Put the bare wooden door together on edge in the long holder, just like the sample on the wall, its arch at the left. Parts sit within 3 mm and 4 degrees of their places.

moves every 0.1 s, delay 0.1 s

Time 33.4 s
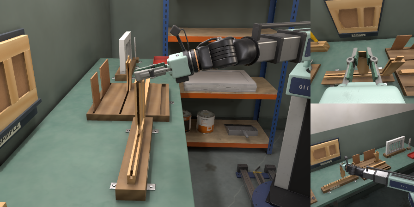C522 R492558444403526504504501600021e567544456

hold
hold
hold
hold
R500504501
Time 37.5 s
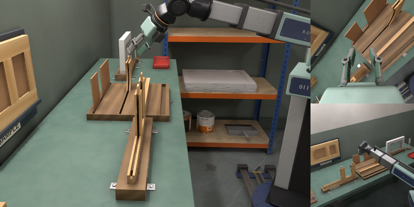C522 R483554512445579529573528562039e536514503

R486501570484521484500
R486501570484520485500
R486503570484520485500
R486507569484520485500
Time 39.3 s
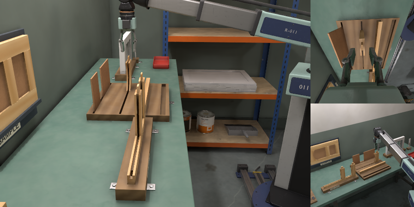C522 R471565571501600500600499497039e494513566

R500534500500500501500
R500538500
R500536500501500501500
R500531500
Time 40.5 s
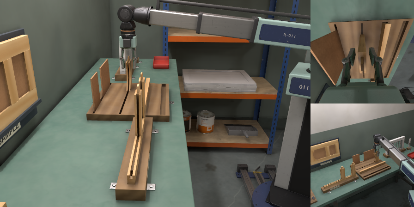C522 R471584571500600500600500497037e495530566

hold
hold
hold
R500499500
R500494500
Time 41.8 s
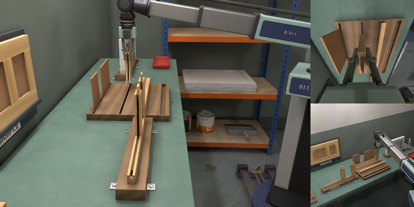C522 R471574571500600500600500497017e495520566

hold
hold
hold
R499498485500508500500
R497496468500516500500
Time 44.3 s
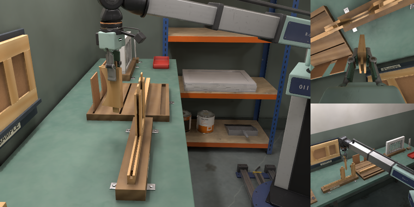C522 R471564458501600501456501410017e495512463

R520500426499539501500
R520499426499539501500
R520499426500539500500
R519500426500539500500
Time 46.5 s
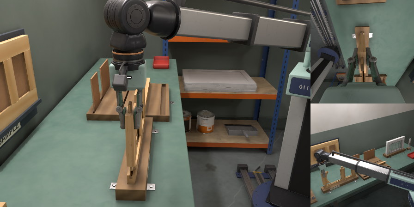C522 R488572396501600500400501503017e508518410

R500511500
R500510500
R500509500
R500509500
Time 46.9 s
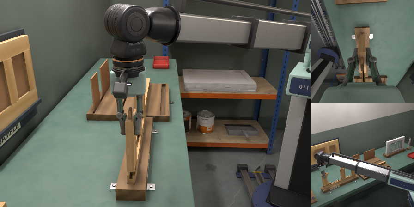C522 R488575396501600500400501503017e508521410

R500508500
hold
hold
hold
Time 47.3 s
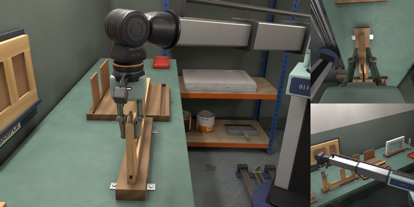C522 R488577396500600500400500503017e508523410

R500502500500500500519
hold
hold
hold
hold
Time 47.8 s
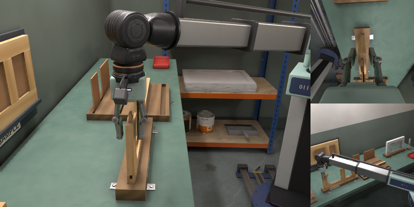C522 R488577396500600500400500503037e508523410

hold
R500485500
R500469501
R499454504
R498449511500500500497
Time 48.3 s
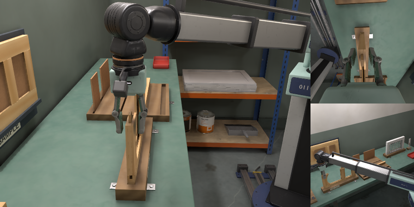C522 R488570396500600500400500503037e508516410

R493456528
R488467547500500500497
R484478562
R482484569
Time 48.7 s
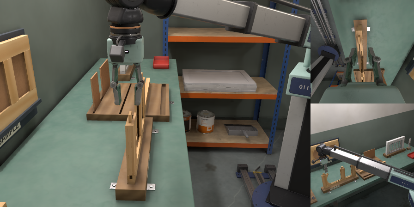C522 R485558408500600500400500503032e505506421

R482487571
R481490571
R481494572
R481498572500500500497
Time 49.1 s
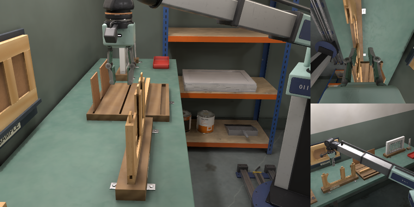C522 R479554430500600500400500503032e500503442

R481502573
R481505573
R481507572
R481509572
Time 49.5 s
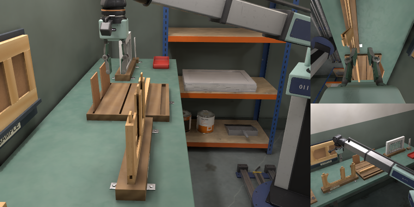C522 R472555454500600499400500503029e495504463

R481510572
R481511572
R481511572
R481511572
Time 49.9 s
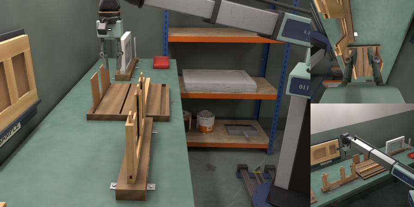C522 R466558477500600499400500503029e489507483

R481511572
R481511572
R482511572
R482511572
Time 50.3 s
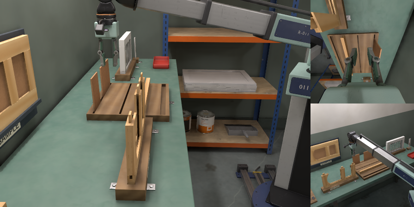C522 R460562500500600499400501503029e484510503

R481511572
R481511572
R481511572
R481511572
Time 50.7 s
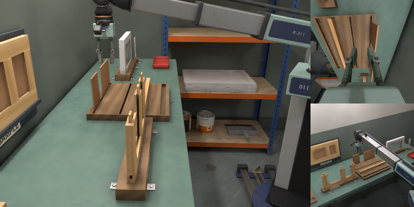C522 R454565523500600499400500503029e478513524

R481510572
R482510571
R484509564
R486508553
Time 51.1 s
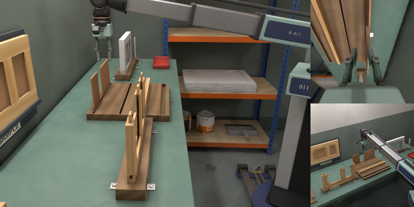C522 R448569545500600499400500503029e472515544

R491506535
hold
hold
hold
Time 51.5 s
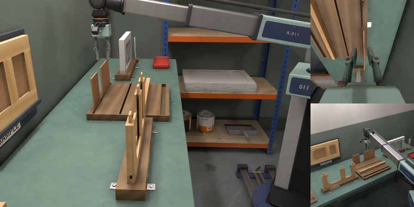C522 R445570554500600499400500503029e470517551

hold
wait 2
R500511500
R500523500
R500531500
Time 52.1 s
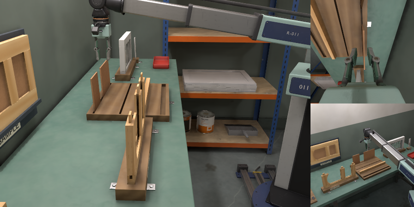C522 R445572554500600500400500503029e470519551

R499531500501500501500
R500527500
R500521500
R500514500
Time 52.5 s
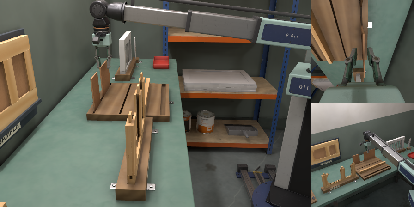C522 R445581554500600500400500503029e470527551

hold
hold
R500501500500500500471
hold
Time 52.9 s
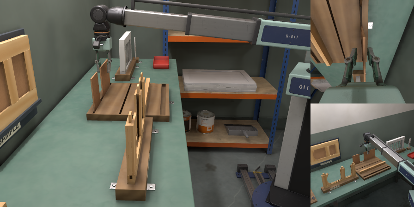C522 R445584554499600501400499503029e470529551

hold
hold
R500499500
R500494500
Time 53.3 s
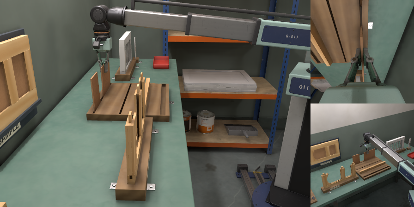C522 R445584554499600501400499503005e470529551

R500488500
R500481500
R500477500
R500475500
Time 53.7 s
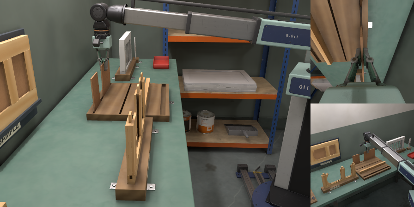C522 R445580554500600500400500503005e470525551

R500475500
R500482500
R500490500
hold
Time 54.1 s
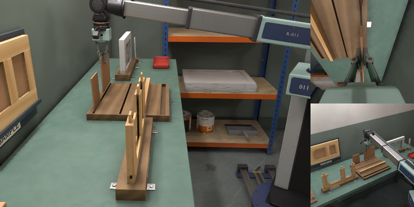C522 R445573554499600500400499503005e470519551

hold
hold
hold
R506491487
R512483474
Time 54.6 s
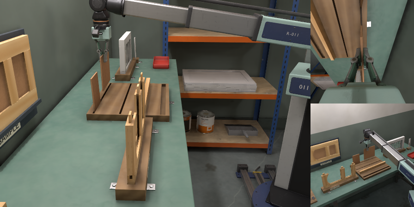C522 R445572554500600500400500503005e470519550

R519473459
R524467450
R526464446
R527462443
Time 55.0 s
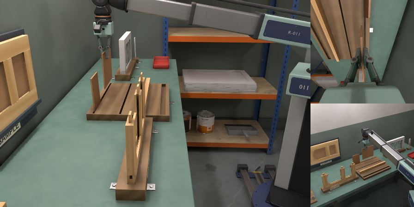C522 R451564541499600501400499503005e477510537

R528462443
R527462443
R528462442
R527462443
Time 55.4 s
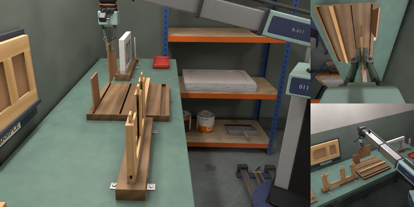C522 R460552523499600501400499503005e486500521

R528462442
R527463442
R527463442
R526465441
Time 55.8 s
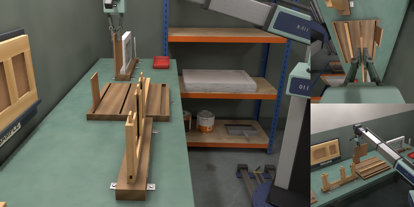C522 R469540504499600501400499503005e494489505

R525467439
R523472436
R521476433
R518482431
